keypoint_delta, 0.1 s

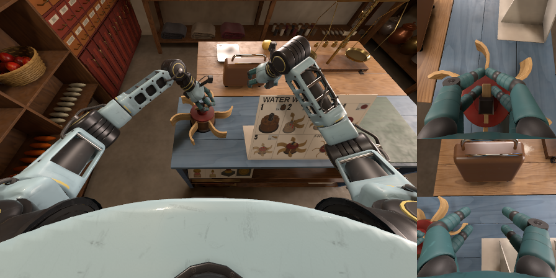R 210 402 483, -1 82 57, 100 1 0, 52, tips 19 -34 131, 19 34 131, -19 35 131, -19 -34 131. L 4 494 439, 56 83 5, 8 0 -100, 0, tips 19 5 130, 19 -9 130, -19 -14 131, -19 15 131. Base. Camera 632, 0 89 46, 100 0 0

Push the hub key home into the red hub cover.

R500500500495500500504500500i500501500m500500500r500501500 L498500499502499477498499524t500518501i500486501m500493500r500507500 B500500500
